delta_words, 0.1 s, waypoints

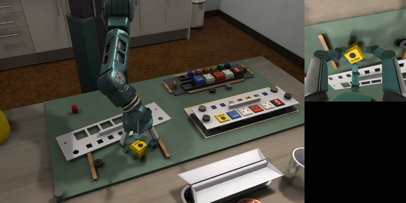R -50 658 628, 0 100 0, -95 0 30, 54, tips 0 -34 152, 31 18 152, -31 18 152. Base. Camera 1457, 0 61 79, 100 1 0

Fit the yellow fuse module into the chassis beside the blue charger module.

R down 11 close 10t500502499i496498499m504498499 B500500500
